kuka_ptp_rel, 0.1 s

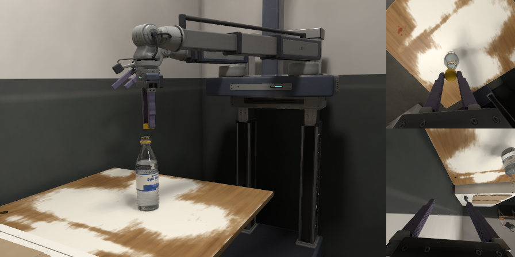R joints 19 10 10 0 -35 0, 633 -368 1114, 78 -26 -57, 32 95 0, 80. L joints -19 202 223 0 -90 166, 833 -94 1012, 0 0 -100, -53 -85 0, 31. Torso joints 761. Camera 1571 468 1129, -86 -49 -14, -49 87 -2

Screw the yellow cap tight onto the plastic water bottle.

L: PTP_REL {A1 -0.05, A2 0.7, A3 0.7, A4 0.00, A5 0.00, A6 0.05}
L: GRIP(25.2)
